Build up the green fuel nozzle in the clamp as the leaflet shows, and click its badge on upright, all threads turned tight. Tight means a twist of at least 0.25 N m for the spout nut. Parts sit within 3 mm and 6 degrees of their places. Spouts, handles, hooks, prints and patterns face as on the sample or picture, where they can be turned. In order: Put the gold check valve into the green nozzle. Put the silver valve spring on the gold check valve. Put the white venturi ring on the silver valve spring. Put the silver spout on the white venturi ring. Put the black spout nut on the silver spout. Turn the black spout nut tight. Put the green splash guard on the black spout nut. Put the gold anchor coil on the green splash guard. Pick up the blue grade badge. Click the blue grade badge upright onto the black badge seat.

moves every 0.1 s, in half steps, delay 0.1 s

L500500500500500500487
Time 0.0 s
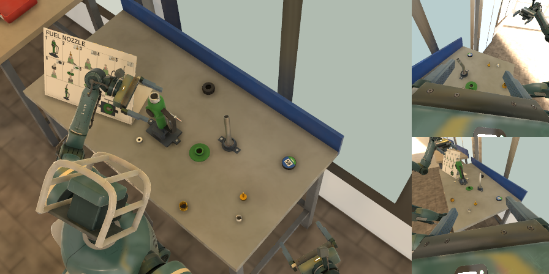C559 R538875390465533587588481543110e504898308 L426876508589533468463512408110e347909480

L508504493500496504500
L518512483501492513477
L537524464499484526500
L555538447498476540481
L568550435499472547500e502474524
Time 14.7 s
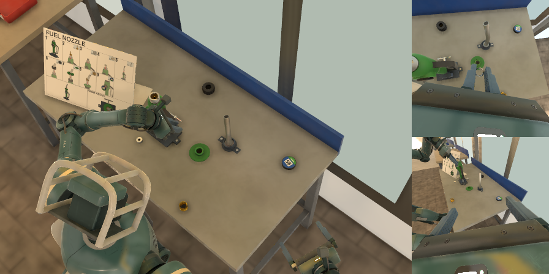C559 R538875390465533587588481543110e504898308 L440892502549582530547504412019e347882496

L413470602494490501500
L417472599494490501500
L423474591495492503500
L441480569497494502500
L462488545498496501500
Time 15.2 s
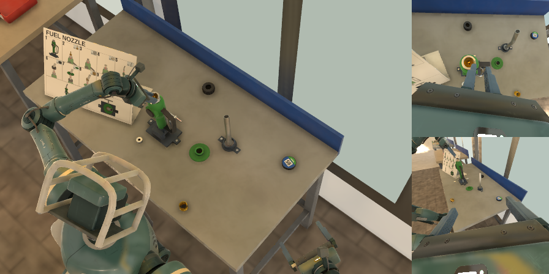C559 R538875390465533587588481543110e504898308 L420885526546584529554500416019e328867491

L483496522498498501500
hold
hold
hold
L506504503
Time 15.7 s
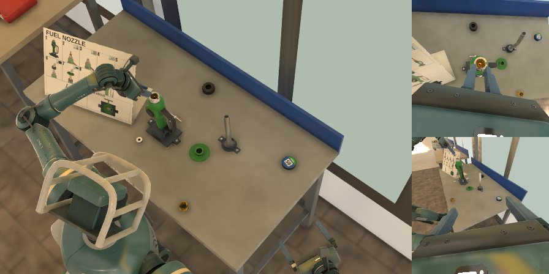C559 R538875390465533587588481543110e504898308 L418885529545585529554499416019e327866490

L514508508
L521514513
L526516513
L519518509
L510518506
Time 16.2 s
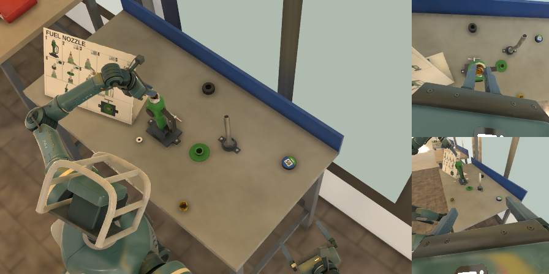C559 R538875391465533587588481543110e504898308 L423888531545585529554499416019e333872493

L504516502
L501516502
L500514500
L500510500
hold
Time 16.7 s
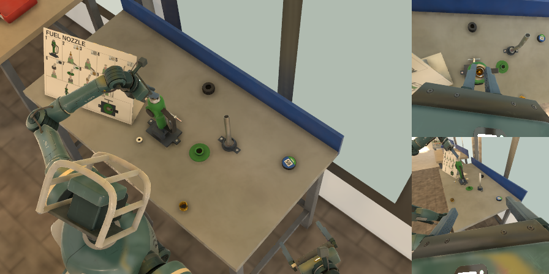C559 R538875390465533587588481543110e504898308 L423892532545584529554499416019e332873492

L500502500
hold
hold
L500500500500500500512
hold
hold
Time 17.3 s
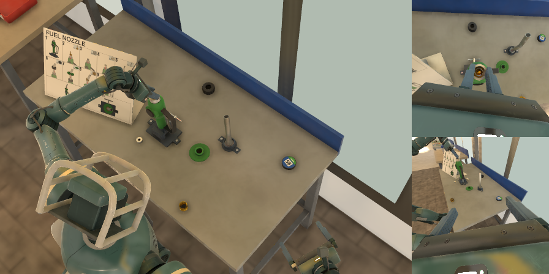C559 R538875390465533587588481543110e504898308 L423892532545584529554499416032e332873492

hold
L499494498
L496484498
L493460495496504498500
L489432490490512494503
L483408482481522488505
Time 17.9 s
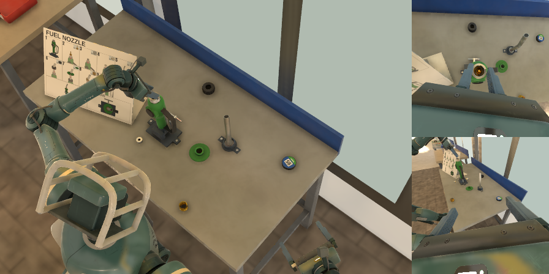C559 R538875391465533587588481543110e504898308 L422886531547584526553497415032e333871493

L477396472470534480500
L467410464463542476500e507496505
L460448459460546475500
L459492461466538478505
L467524471478524485500
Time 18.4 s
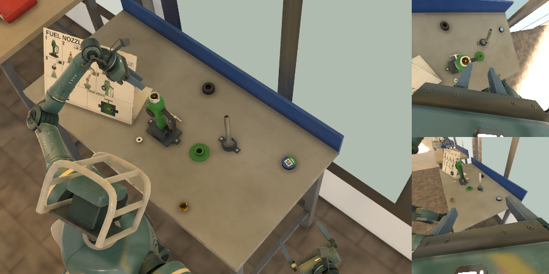C559 R538875390465533587588481543110e504898308 L414867522564575484519465408041e331870492

L474544476487514494500e474524478
L477562481494508497500e487556478
L475588485e491584468
L472606488501498502504
L473622490506492506500
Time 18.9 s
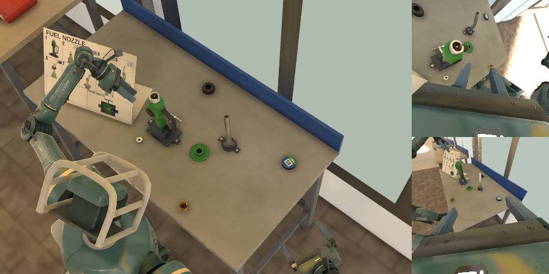C559 R538875390465533587588481543110e504898308 L407883517566570472508456410045e326885484

L475632494511486507500
L478638499515482510500
L481638504520478514500
L483640510523474516500
L484636516527470519500
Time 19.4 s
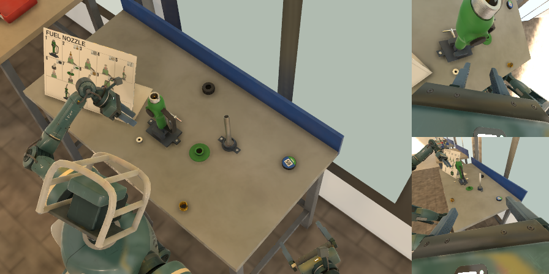C559 R538875391465533587588481543110e504898308 L401918517562578491526469408045e321904466

L486630520531466521500e495544431
L487614521531466521500
L489584518526472517500
L494552513518480511500
L497524506
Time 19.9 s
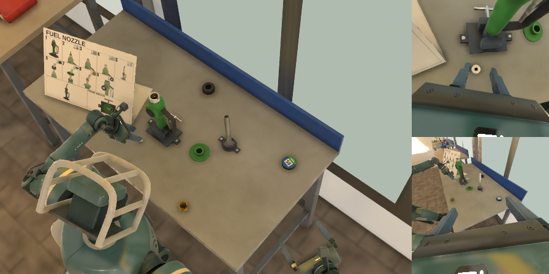C559 R538875390465533587588481543110e504898308 L398946522547584526553497415045e321912453

hold
L500500500501500502500
hold
hold
L501504502500500500495
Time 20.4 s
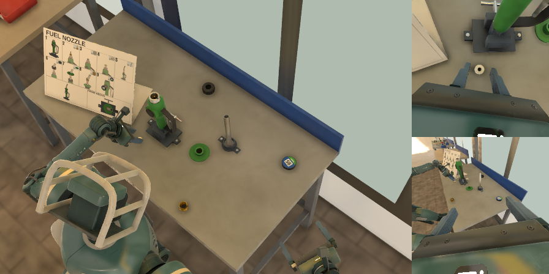C559 R538875390465533587588481543110e504898308 L398948522545584530555500416045e321913452

L504510502500500500492
L506518503
L506524503
L506522503
L504516502
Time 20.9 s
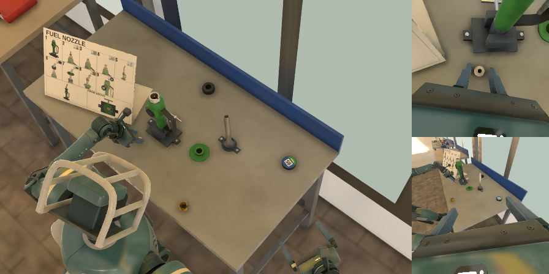C559 R538875390465533587588481543110e504898308 L399952523545584529555500416037e323914452

hold
L500502500
hold
hold
L500500500500500500463
hold
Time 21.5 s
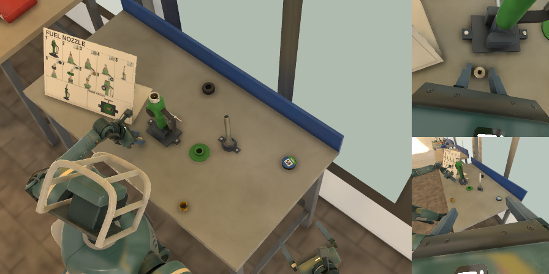C559 R538875390465533587588481543110e504898308 L399953523545584530555500416035e323914452

hold
hold
hold
hold
L500494500
L500486500
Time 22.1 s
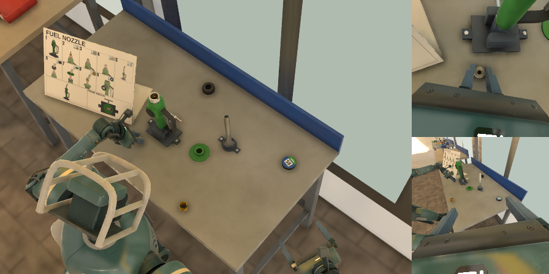C559 R538875390465533587588481543110e504898308 L399953523545584530555500416024e323914452

L507468496
L516450488500498500500
L532434475
L550424462502496499500
L561418453502496499500e528504532
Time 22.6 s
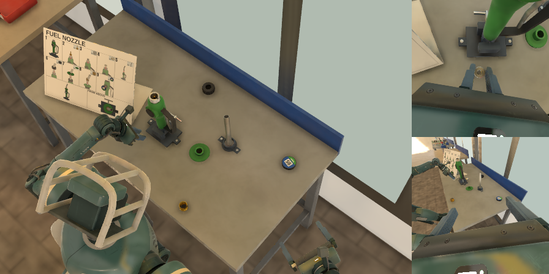C559 R538875390465533587588481543110e504898308 L405939518544584531556500417024e324913456

L564410451503496501500e540504544
L558406457503496501500
L549398465502494499500
L535392480502496499500
L517390497e525436587
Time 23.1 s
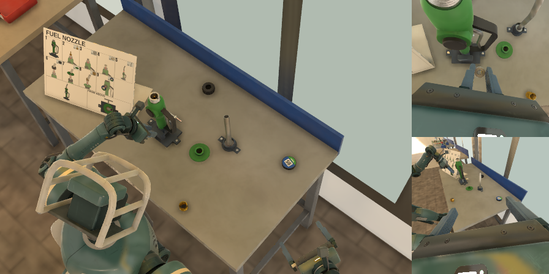C559 R538875390465533587588481543110e504898308 L419914508543583535560503420024e336910472

L500392521500500500500e497404585
L484400549e484404565
L482416568497504499500e481408546
L489434580496508500500e492426537
L498450575497508499500e508450530
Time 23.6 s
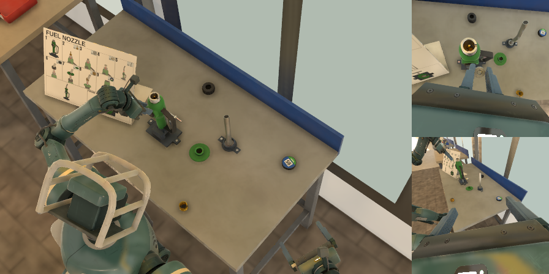C559 R538875390465533587588481543110e504898308 L417890521543584532558502418024e334887488

L507468556497508499500
L509484532
L505494513
hold
hold
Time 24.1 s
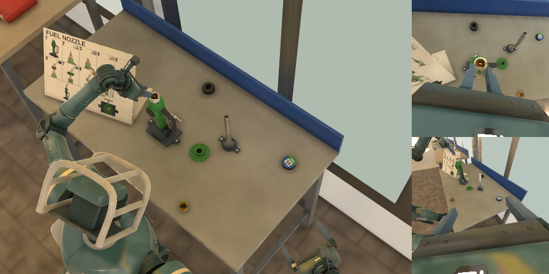C559 R538875390465533587588481543110e504898308 L418885529544585530555501416024e337884491

L507506505
L518510511
L524516514
L525520515
L518522511
L507522505
